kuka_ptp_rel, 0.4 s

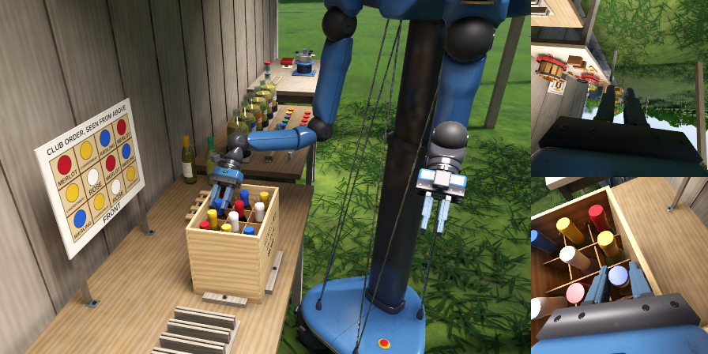R joints 17 2 94 32 -65 131, 575 -253 236, 63 32 -71, 45 -90 -1, 35. L joints 26 -11 142 0 -79 0, 443 391 433, 71 34 -62, -43 90 -1, 20. Torso joints 812. Base. Camera 1138 699 922, -55 -69 -47, -77 63 -2

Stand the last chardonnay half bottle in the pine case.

R: PTP_REL {A1 0.05, A2 0.20, A3 5.81, A4 -1.26, A5 -5.15, A6 3.36}
